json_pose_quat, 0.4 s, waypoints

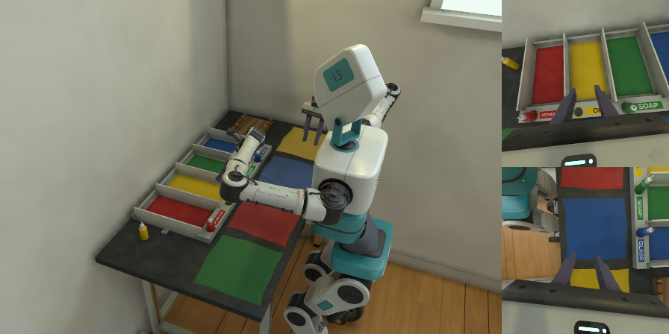R 272 -343 970, 5 26 -97, 98 -18 0, 46. L 538 28 956, 55 3 -84, 5 -100 0, 46. Base. Camera -115 1294 2058, 31 -74 -60, -92 -39 1
{"right": {"position": [0.272, -0.343, 0.970], "rotation": [0.084, -0.762, -0.634, -0.102], "gripper": 0.046}, "left": {"position": [0.538, 0.028, 0.956], "rotation": [0.007, -0.958, -0.023, -0.285], "gripper": 0.046}, "base": [0.000, 0.000, 0.000]}

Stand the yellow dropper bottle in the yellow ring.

{"left": {"position": [0.606, 0.177, 0.954], "rotation": [0.050, -0.944, -0.168, -0.280], "gripper": 0.049}}
